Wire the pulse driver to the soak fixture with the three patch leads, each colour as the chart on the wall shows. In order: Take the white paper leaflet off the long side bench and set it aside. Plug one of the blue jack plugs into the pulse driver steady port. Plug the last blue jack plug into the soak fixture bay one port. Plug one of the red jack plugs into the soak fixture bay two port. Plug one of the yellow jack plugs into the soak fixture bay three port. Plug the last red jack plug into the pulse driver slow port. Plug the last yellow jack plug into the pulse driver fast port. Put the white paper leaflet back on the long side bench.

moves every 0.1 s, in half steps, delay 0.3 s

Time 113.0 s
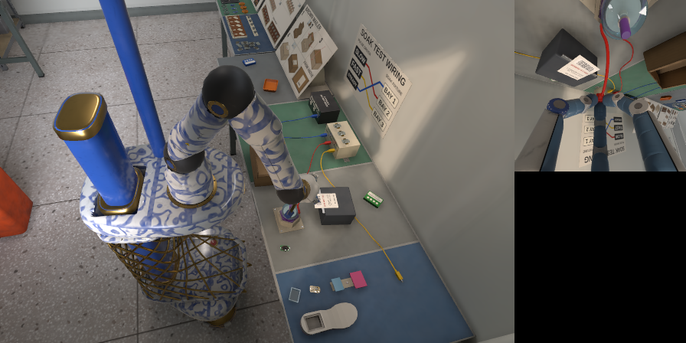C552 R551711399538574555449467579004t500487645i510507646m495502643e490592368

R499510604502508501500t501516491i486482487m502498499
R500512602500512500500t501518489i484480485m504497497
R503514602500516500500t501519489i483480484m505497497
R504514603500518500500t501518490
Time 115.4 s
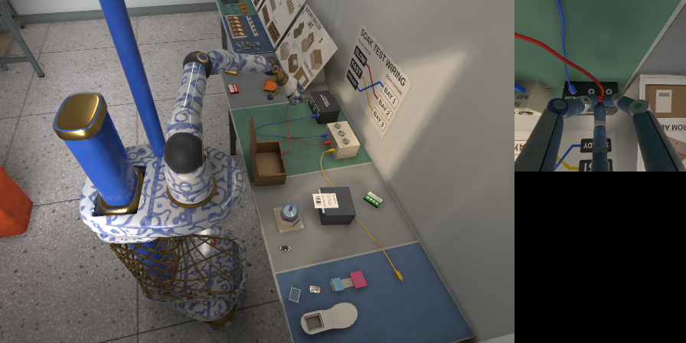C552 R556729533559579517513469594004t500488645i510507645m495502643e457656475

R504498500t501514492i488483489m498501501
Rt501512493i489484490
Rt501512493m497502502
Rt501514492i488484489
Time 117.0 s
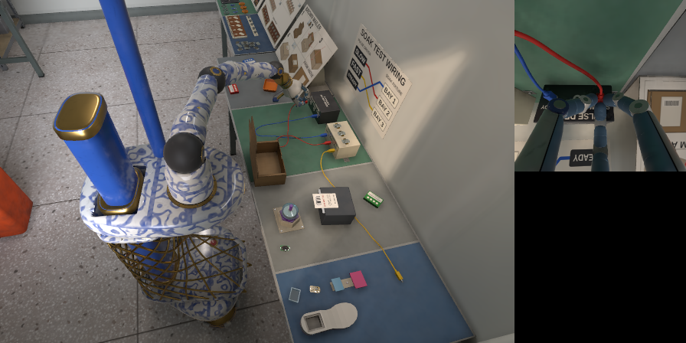C552 R563738540562576519510468594004t500487646i510507646m496502642e466667475

R512500503
R514498504
R514498504
Rm501499500
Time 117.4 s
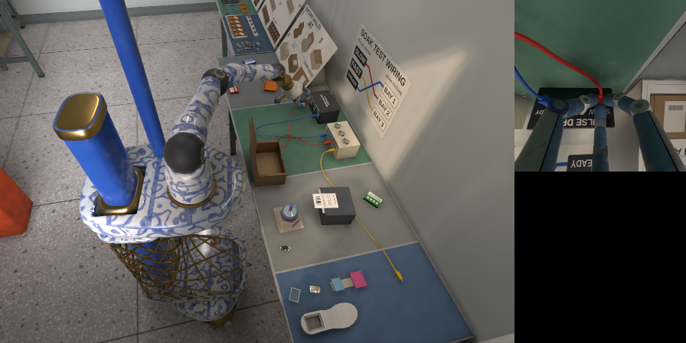C552 R565739540561576520509467594005t500487645i511507646m495503642e469668475

R506500501t500511494i490488493m504498498
Rt500513493i488487491m506497497
Rt500514493i486485490m507496496
Rt501516491i483483487m507495495
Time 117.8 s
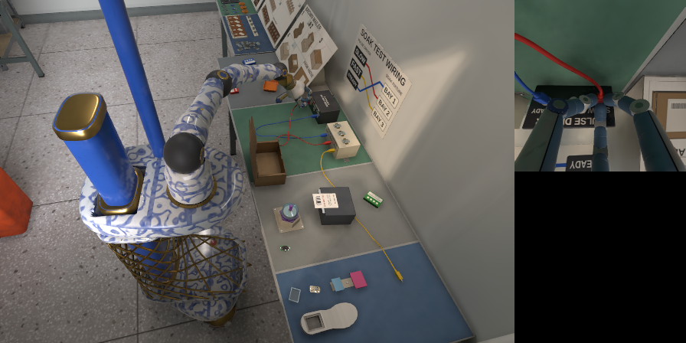C552 R567739541561577520509467594005t500487645i511507646m496503641e471669474

R509502501t501517490i482483486m508495494
R512502503
R515502502t501517490
R516502500
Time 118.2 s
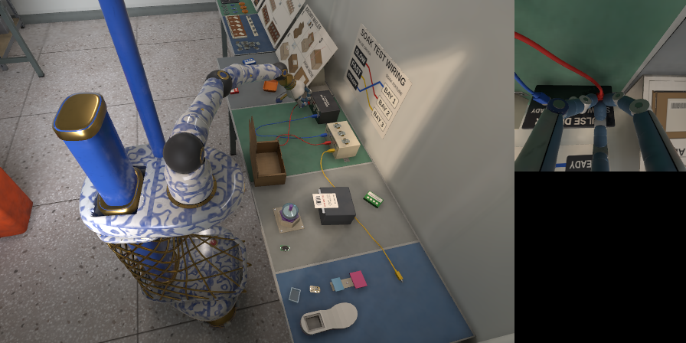C552 R567739541561577520509467594002t500487645i511507646m498501640e472669474

R516502500
hold
Rt501517491m505497497
hold
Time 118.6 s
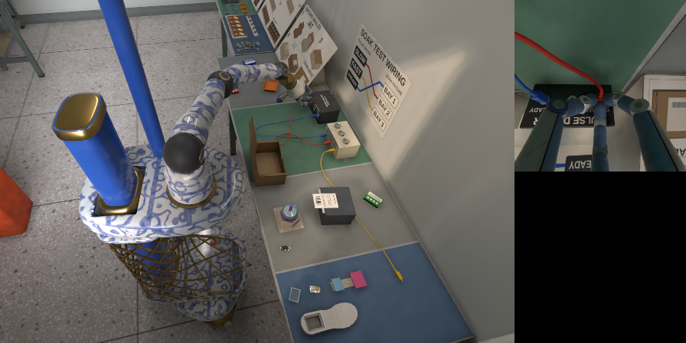C552 R567739542561577521509467594001t500487645i511506645m500500639e473670474

R512504500t501515492i484487489m504498497
R507502500t500506497i493494496m502499499
R500500500t500499500i500500501m499500500
R498500499t500499500i501500500m499501500
Rt500499500i501500500m498501500
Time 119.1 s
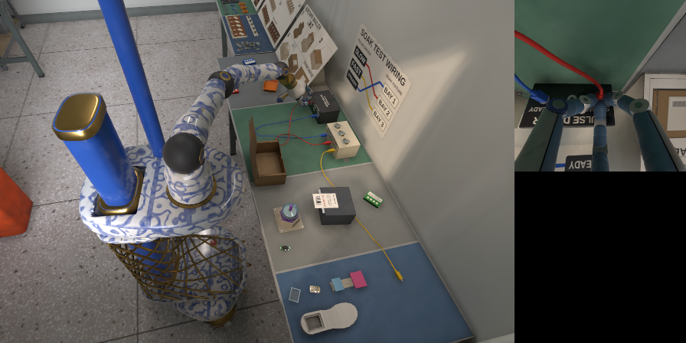C552 R568739542561577520510467594002t500487645i511506646m500500639e474670474

R498500499t500498500i502500499m497502501
R497500498499502497500i501500499
R490502497502506489500m499501500
R483506493503510483500
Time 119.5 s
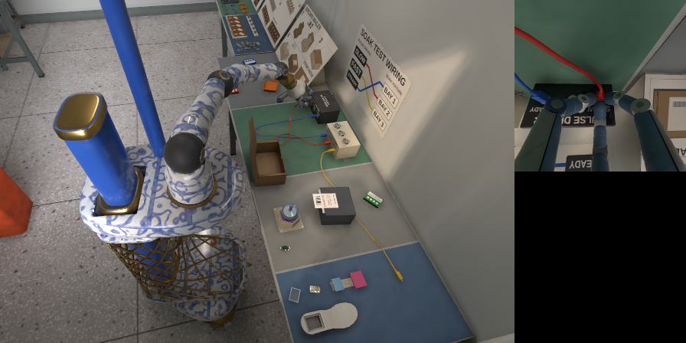C552 R568739541561577520509467594005t500484645i513507646m499500639e473669474

R483510493503510483500
R489512496504508486500
R497510498503504490500i501501501m495503503
R497504501500502496500i502502501m492505505
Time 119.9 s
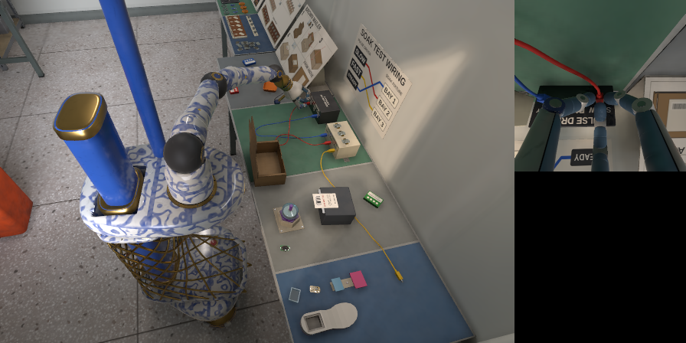C552 R565739541568571519511465593008t500483645i514507645m497502639e467672475

Rm491505505
hold
Rt500499501i499500500m495503503
Rt500503501i496498500m499500503
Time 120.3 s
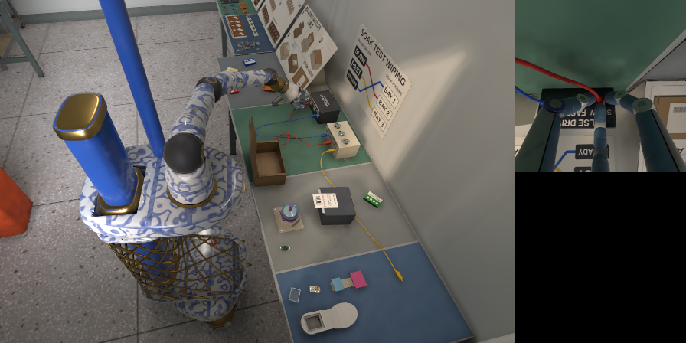C552 R564741540572567518512463592011t500483645i515508646m494504641e462677475

Rt500503501
Rt500504500i496498500m503498500
Rt500505500i496498500m505498500
Rt500501500i498499500m502499500
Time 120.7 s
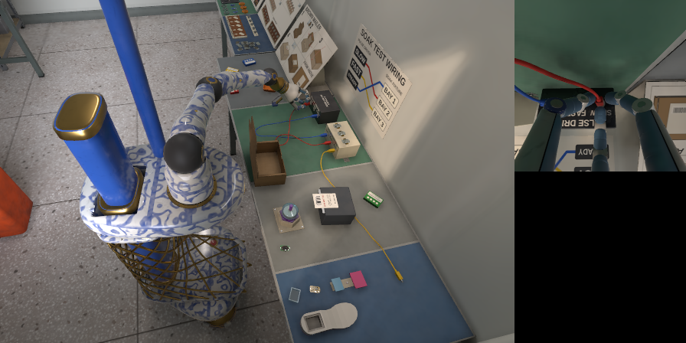C552 R564741540572567517512463592015t500484646i514508646m487507646e462677475

Rt500504498i495497497m505497497
Rt500504497i494496496m506497496
Rt500507497i493496496m507496496
R501500498t500506498m505497498
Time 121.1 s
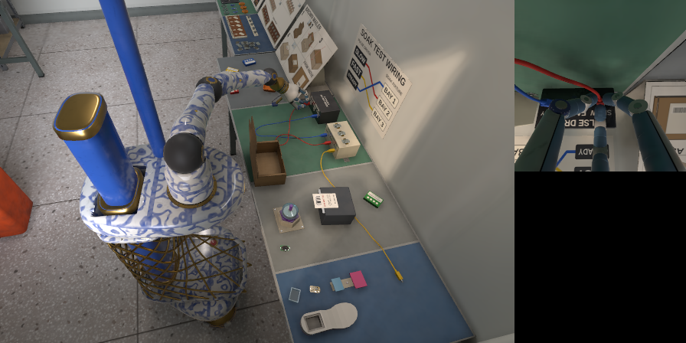C552 R564741540572567517512463592009t500487647i511506647m490506647e462677475

hold
R504498500
R508496502
R512496503
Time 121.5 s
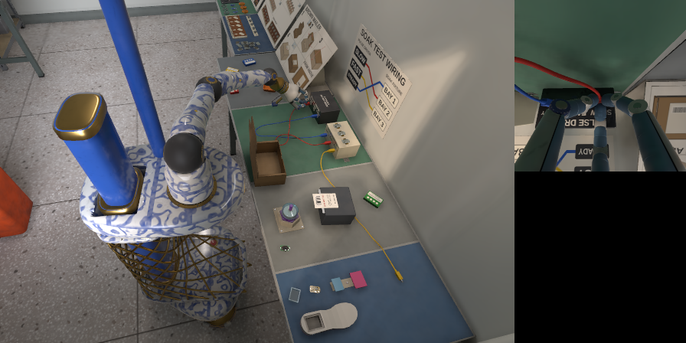C552 R564741540572567517512463592005t500489646i509505645m492505645e462677475

R514494504
R515494502
R517496503m501499499
R519500504
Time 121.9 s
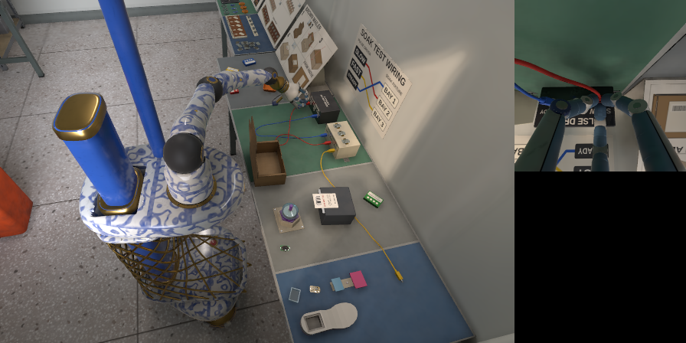C552 R564740541572567517512463592004t500489646i510505645m493504645e463676475

R520500502
Rm499500500
Ri494498498m502499499
hold
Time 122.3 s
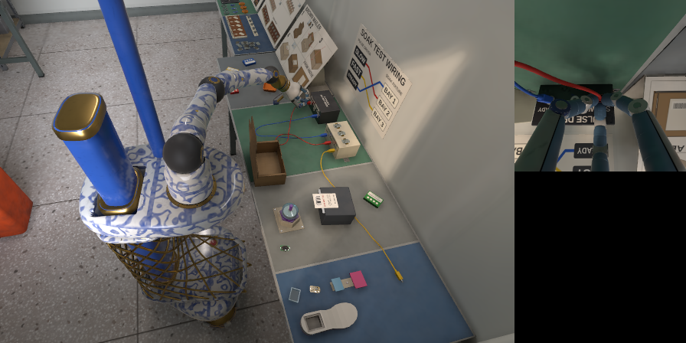C552 R566739541572567517512464592003t500488646i510505645m494503644e465676475

hold
R507500500t500503499i496499499
R500496500500500500500t500501500i499500500m499500500e496508502
R496478500497500505500t500499500i501500500m499501500e496488502
R489456496496500511500t500498499i501501499m498501500
R482430487497500517500t500497500i502502500m496502501
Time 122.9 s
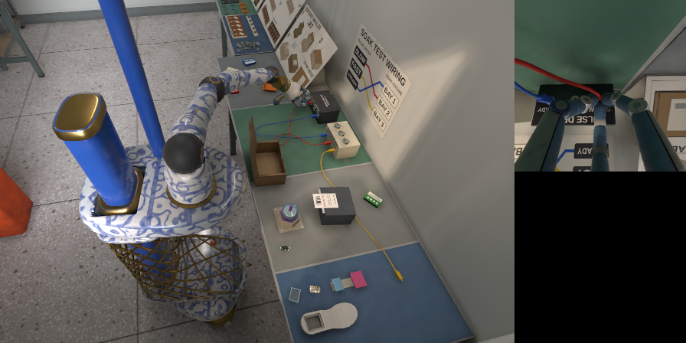C552 R566739541572567517512463592003t500488646i511504646m495502644e465676475

R480422474496502519500t500492500i507505500m490506502
R497438438497504517500i506505501m490506503
R516464402498508515500m492505502
R524478384501510514500m495503501e493422489
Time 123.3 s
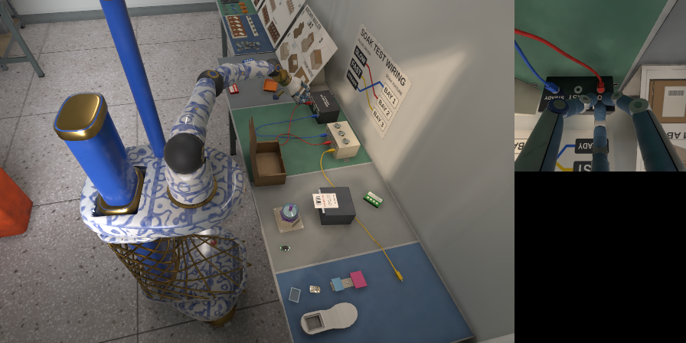C552 R564733540568572516514466593006t500486646i511505646m494503644e463668476

R526484381500510512500i501501500e506426485
R527486379501510510500e517426480
R528484377501510510500e527426474
R527484379501510510500e536430470
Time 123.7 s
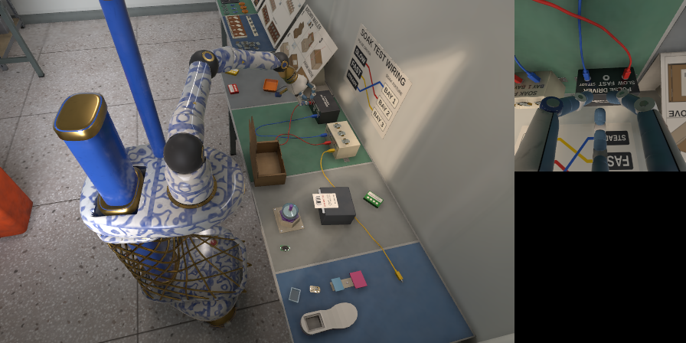C552 R565722521559580513523469592024t500479646i517509646m484509646e460649474

R528484377501510510500e542432464
R529484380503510511500e548438461
R529484380503510511500e552442456
R530484378503510511500e554446453
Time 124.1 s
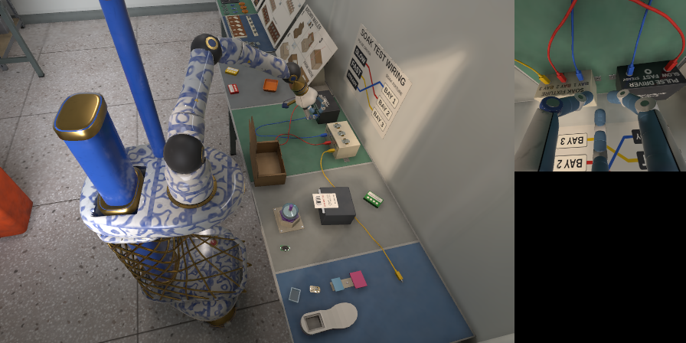C552 R571719495554584510531469590025t500479646i518510646m482510646e466632468

R529486380503510511500e555456451
R530484378504510509500e553462450
R529486380502510508500
R532492379501516505500
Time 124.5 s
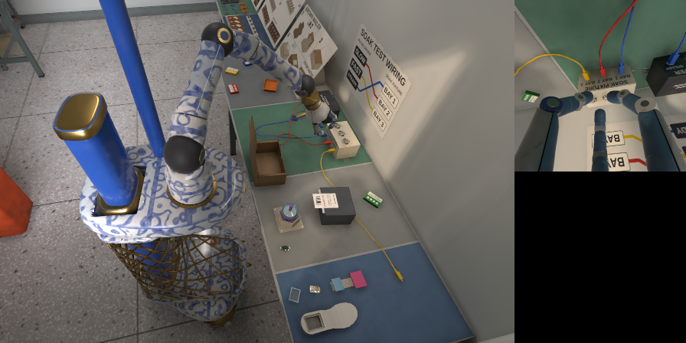C552 R577716469548587509539469587025t500479646i518510646m482510646e477619459

R535498381501522503500
R541506385498528499500e546512481
R544512387498534496500e545528494
R546518388494538494500
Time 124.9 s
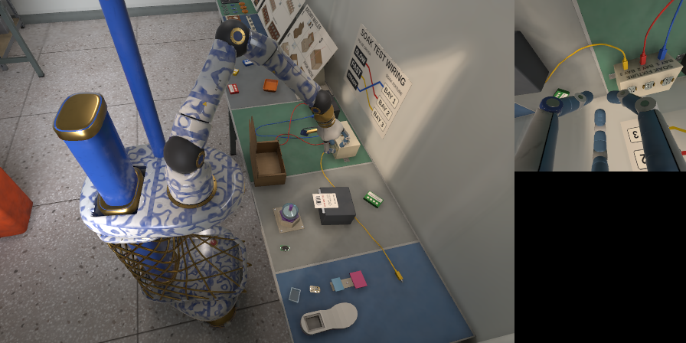C552 R583713443544590507549470582025t500479646i518510646m482510646e488612448

R546520390492538493500
R546520390492540493500e551554500
R546522390492540493500e553564501
R548522391491540495500e559572495
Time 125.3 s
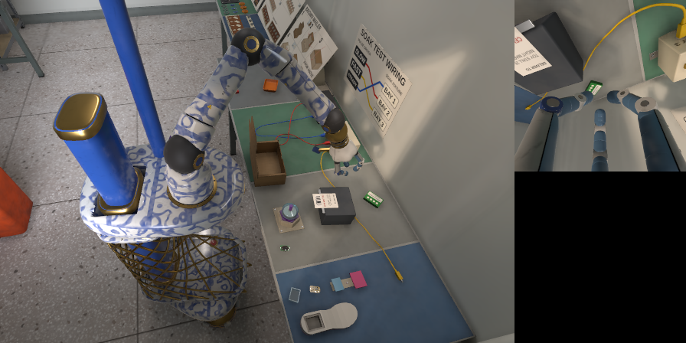C552 R592716418546589495566470569025t500479646i518510646m482510646e499616445

R548522391491540495500e557574490
R548522391491540495500e557580483
R549520390491540495500e559592475
R549520390491540495500e560596461
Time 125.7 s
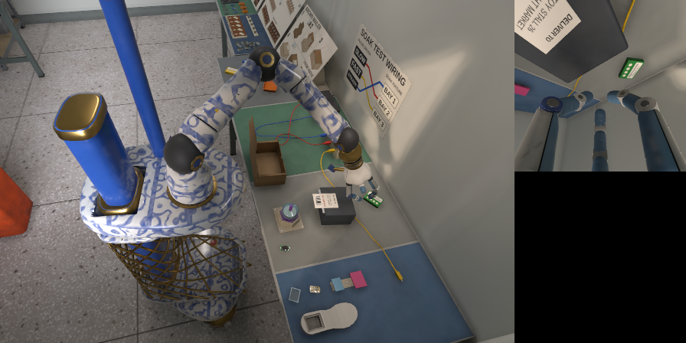C552 R602720393545586477582470548025t500479646i518510646m482510646e511629444

R548522391490540497500
R551520391490540497500
R550522392490538497500
R542536406492532498500
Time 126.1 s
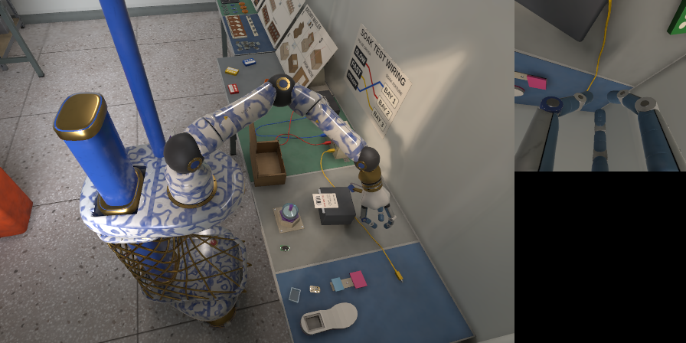C552 R612724369537583459592470524025t500479646i518510646m482510646e524648438

R533548424494524499500
R521554452497514498500
R511550478
R505530496499500497500
